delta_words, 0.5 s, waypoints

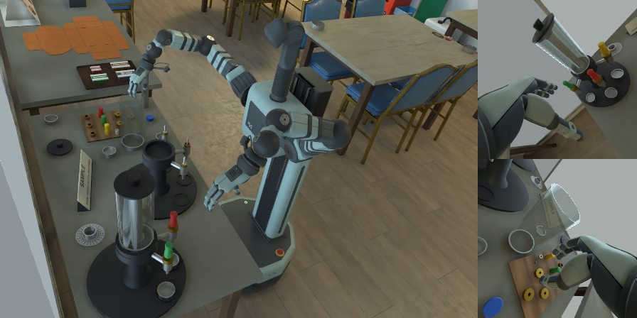R -293 1004 1480, -2 100 -1, -59 -2 -81, 45, tips 12 11 105, 20 68 106, 5 68 106, -8 34 55. L 80 799 725, 0 100 0, 85 0 53, 81, tips 13 10 103, 18 -89 104, 3 -89 105, -11 -90 102. Base. Camera 1939, 10 66 74, 99 -16 0

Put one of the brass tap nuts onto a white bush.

R left 90 down 140 near 8 cw 5 tipright 1 open 1t500500500i500500500m500500500r500500500 L right 0 tipaway 0 B500500500
